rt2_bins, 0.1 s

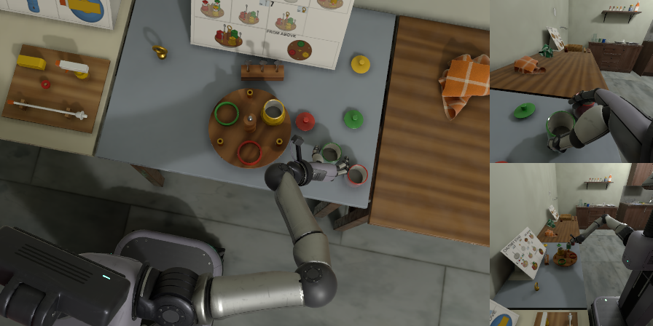R 486 -448 75, 69 -17 -71, -24 -97 0, 65, tips 13 0 105, 20 78 105, 5 78 105, -8 34 55. Base. Camera 159 -289 1411, 19 4 -98, 20 -98 0

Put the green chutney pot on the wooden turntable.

0 130 128 122 128 128 128 49 128 128 128 128 128 128 128 128 128 128 128 128 128 128 128
